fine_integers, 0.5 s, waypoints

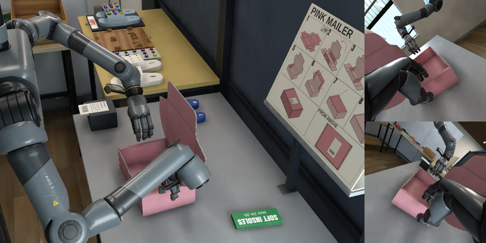R 463 -173 112, -1 21 -98, -6 98 21, 41, tips 17 18 123, 26 76 125, 6 75 125, -15 76 121. L 443 144 112, 0 -21 -98, -7 98 -21, 42, tips 17 -17 123, 26 -76 125, 6 -76 125, -15 -76 121. Base. Camera 154 -1181 1053, 27 79 -55, 95 -32 1
46269,-17337,11175,954,-31193,-3260,4134,1696,1765,12347,2613,7552,12500,560,7546,12539,-1516,7574,12121,44275,14350,11154,1154,-31176,3267,4176,1659,-1746,12330,2615,-7561,12468,560,-7584,12536,-1517,-7592,12110,0,0,0

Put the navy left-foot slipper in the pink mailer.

46153,-17404,11863,971,-31212,-3200,4110,1688,1707,12323,2613,7623,12422,560,7565,12472,-1544,7588,12125,44093,14420,11842,1128,-31187,3222,4142,1658,-1757,12331,2575,-7540,12439,560,-7553,12514,-1514,-7530,12150,-11,1,1
